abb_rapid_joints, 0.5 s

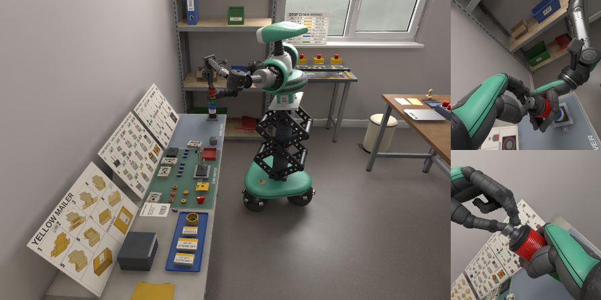R joints 73 19 -98 104 142 45 11, 476 206 190, 16 99 -2, 99 -16 3, 0, tips 15 36 121, 21 51 123, 4 43 120, -12 46 119, -28 59 108. L joints 124 67 -104 114 112 -58 -16, 471 164 262, 1 0 -100, -49 87 0, 4, tips 6 -42 122, 24 -64 126, 6 -57 124, -10 -43 56, -22 -42 51. Torso joints 217. Base. Camera -273 1862 942, 30 -78 -55, -94 -35 -1
T_ROB_R: MoveAbsJ [72.8,19.4,-98.0,103.9,142.3,45.5,11.2], vmax, fine, tool0;
T_ROB_R: g_MoveTo 0.0;
T_ROB_R: Set_thumb [15.4,35.5,120.8];
T_ROB_R: Set_index [21.0,51.0,122.5];
T_ROB_R: Set_middle [4.4,43.4,120.0];
T_ROB_R: Set_ring [-11.7,46.3,119.0];
T_ROB_R: Set_little [-27.8,59.1,107.7];
T_ROB_L: MoveAbsJ [123.9,67.1,-104.0,114.2,111.8,-58.5,-16.4], vmax, fine, tool0;
T_ROB_L: g_MoveTo 3.7;
T_ROB_L: Set_thumb [5.8,-41.7,121.5];
T_ROB_L: Set_index [24.0,-63.6,125.5];
T_ROB_L: Set_middle [5.8,-57.1,124.0];
T_ROB_L: Set_ring [-10.2,-43.1,55.8];
T_ROB_L: Set_little [-22.0,-42.0,51.1];
Set_torso [217.2];
Set_base [0.0,0.0,0.0];

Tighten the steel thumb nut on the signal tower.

T_ROB_R: MoveAbsJ [69.2,13.6,-96.3,102.8,146.8,62.3,5.0], vmax, fine, tool0;
T_ROB_R: Set_thumb [16.3,59.9,112.5];
T_ROB_R: Set_index [19.9,40.4,117.9];
T_ROB_R: Set_middle [4.7,43.5,119.7];
T_ROB_R: Set_ring [-11.4,45.3,118.7];
T_ROB_R: Set_little [-26.9,55.4,107.2];
T_ROB_L: MoveAbsJ [120.3,65.0,-101.0,109.4,120.4,-63.0,-33.0], vmax, fine, tool0;
T_ROB_L: g_MoveTo 0.0;
T_ROB_L: Set_thumb [14.8,-37.6,123.9];
T_ROB_L: Set_index [23.2,-61.4,125.6];
T_ROB_L: Set_middle [6.0,-60.0,125.5];
T_ROB_L: Set_ring [-10.1,-41.5,60.8];
T_ROB_L: Set_little [-21.4,-40.0,55.6];
